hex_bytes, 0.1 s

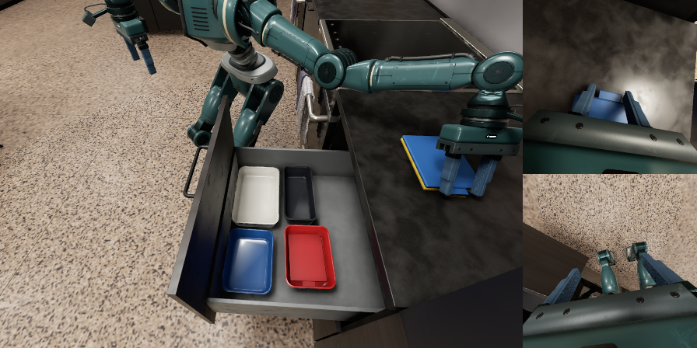R -370 344 724, 0 100 0, -66 0 75, 110. L 392 379 265, -3 84 -54, -100 0 5, 50. Camera 787, -1 78 63, 100 1 0

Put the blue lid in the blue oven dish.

8008008008008008000008008008008007F9804927
